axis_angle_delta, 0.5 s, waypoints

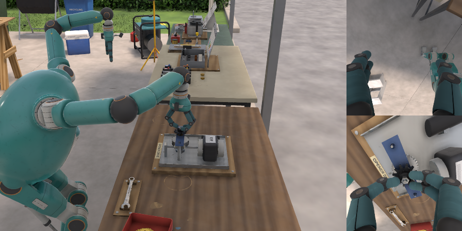R 572 -264 126, 0 0 -100, 79 -61 0, 16, tips 0 -17 129, 12 16 130, -12 16 131. L 349 498 237, 0 0 -100, 0 -100 0, 126, tips 0 75 145, 12 -74 147, -12 -74 147. Base. Camera 240 -1543 829, 21 88 -44, 97 -23 0

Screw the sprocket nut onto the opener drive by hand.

right position: 0.0 -0.2 0.2; rotation: 0.00 0.00 1.00 68.1; gripper: 1.6; index: 0.0 0.0 0.0; middle: 0.0 0.1 0.0
left position: 0.0 0.0 0.0
base: 0.1 -0.1 0.0
